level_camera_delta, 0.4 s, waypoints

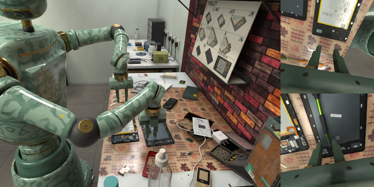R 54 528 586, 0 100 -1, 98 0 18, 24. L -87 465 775, 1 100 0, -99 1 -16, 30. Base. Camera 553, 1 48 88, 100 -1 0

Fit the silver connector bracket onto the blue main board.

R398469450499456500500 L500500500 B500500500
